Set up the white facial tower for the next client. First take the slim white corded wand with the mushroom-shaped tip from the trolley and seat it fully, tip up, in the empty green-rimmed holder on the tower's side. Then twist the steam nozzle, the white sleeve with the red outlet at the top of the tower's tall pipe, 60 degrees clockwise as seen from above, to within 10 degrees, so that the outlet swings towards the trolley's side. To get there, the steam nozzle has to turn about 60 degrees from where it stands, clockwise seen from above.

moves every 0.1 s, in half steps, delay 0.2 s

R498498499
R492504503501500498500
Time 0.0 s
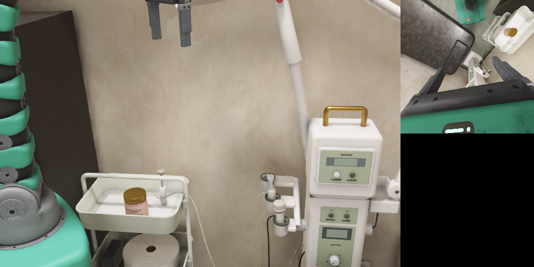C523 R484536475501600501442500582110e426478458

R484516512503498497500
R472530523505496494500
R466544531507496490500
R456556540509496489500
R452564549509494489500
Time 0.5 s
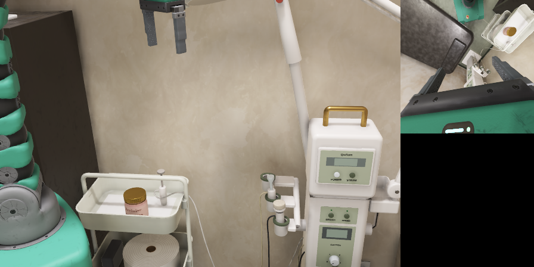C523 R480542478504600503441500581110e422478458

R451572555509492489500
R453574560512492488500
R457572562511492490500
R460574565511492490500
R464576567510490491500
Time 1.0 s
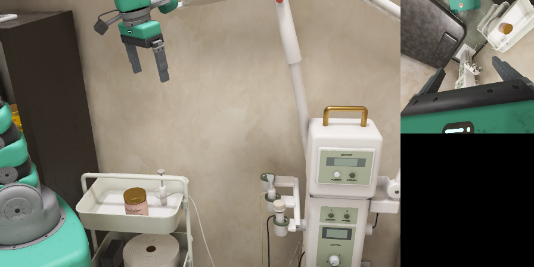C523 R468561492514598512436499577110e406483460

R465574568510490491500
R468574571510490491500
R468576571510490493500
R473574571510488493500
R476574573508488492500
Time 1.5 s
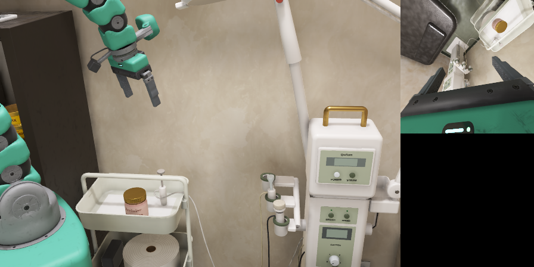C523 R459582511520596521430499571110e401490466

R479574576507488494500
R479576576507488494500
R483572578509488495500
R482572580509488495500
R486574581506488496500
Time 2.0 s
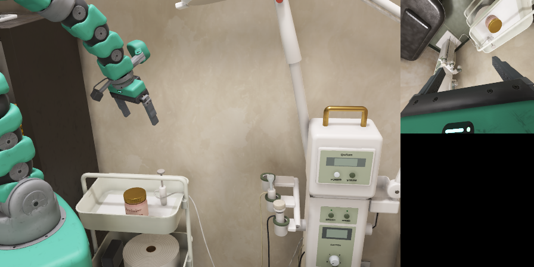C523 R453605532523593529422500562110e407501482

R487574579506486496500
R489572578508486497500
R489574578506488496500
R491572579506488496500
R492574582505486498497
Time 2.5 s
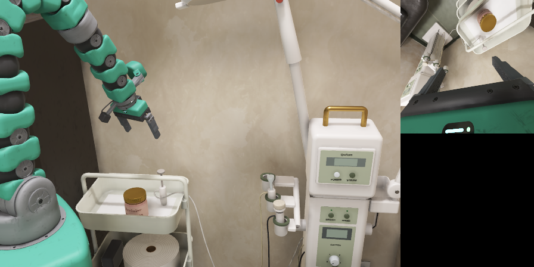C523 R450623551523591536416500554110e415511499

R497572580505486498500
R498572582507488499500
R500574579507488499500
R502580573505490498468
R508580571508492497500
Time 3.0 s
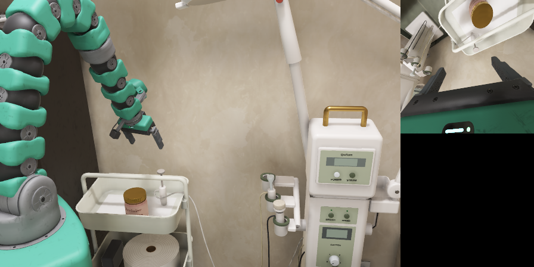C523 R449646574520589541410500543107e425532525

R511580564508494497487
R512574547505496498500
R511558540505498498500
R511542529
R509530519
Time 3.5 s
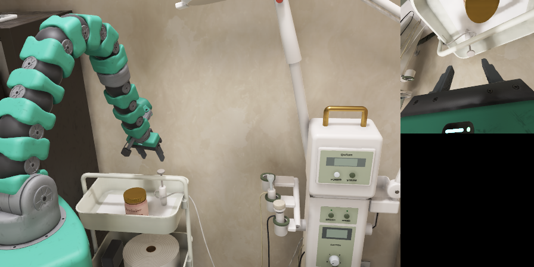C523 R451665588520588544408501539065e431548538

R505520509
hold
hold
hold
hold
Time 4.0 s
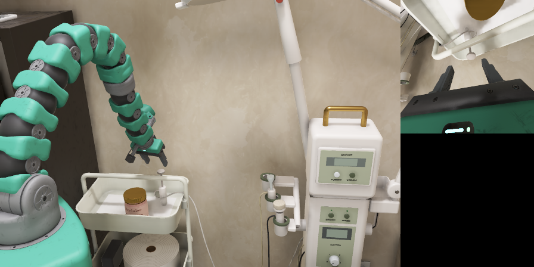C523 R453671592520587545408500539065e434556542

hold
hold
R498494499
hold
hold
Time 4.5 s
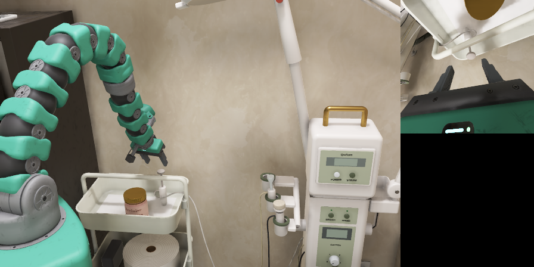C523 R453671592520587546408500539065e434556542

R500498500
hold
R499500502
R499506506
R501516513
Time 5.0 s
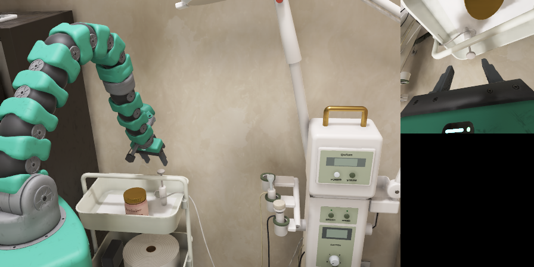C523 R453670592520587546408500539065e434556542

R501532527502498501500
R503544537
R505554537
R504554535
R507546529503498499500
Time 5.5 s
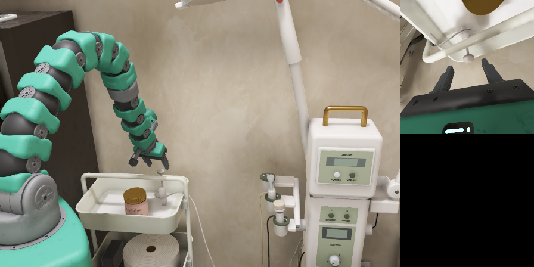C523 R453679599519587546408500539065e435563547

R507538523
R506526516
R504520511
hold
R499500502
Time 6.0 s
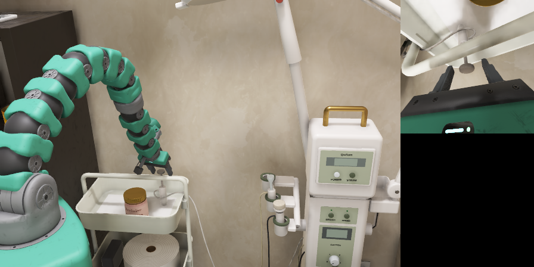C523 R455690605519587547407500538065e437577553

hold
R498498499500500500460
R501498498500500500460
R501498498500500500460
R498496499500500500461
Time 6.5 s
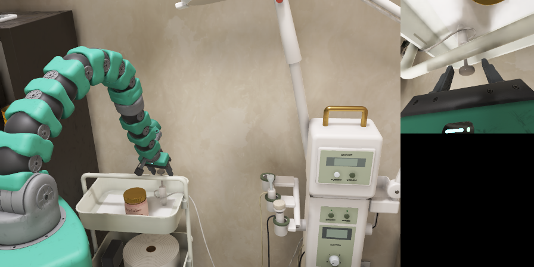C523 R456691606519586547407500538055e437577554

hold
hold
hold
hold
hold
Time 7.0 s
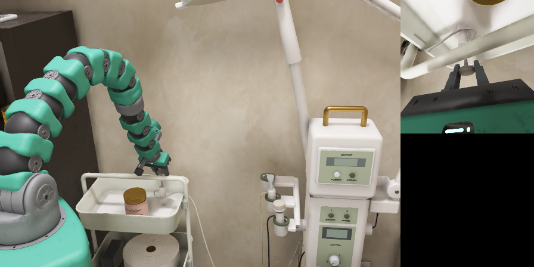C523 R455691606519586547407500538031e437577553

hold
R500486500
R500470500
R501448498
R499430497
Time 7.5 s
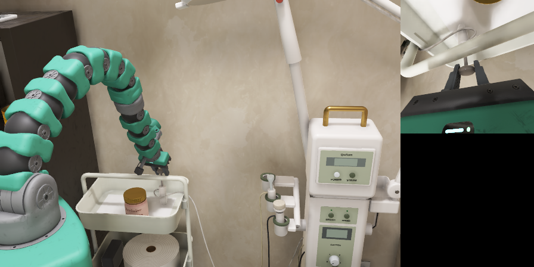C523 R456688606519586547407500538031e437575553

R500410500
R501396503
R503394499498502499500
R512392499
R534406493498506499500
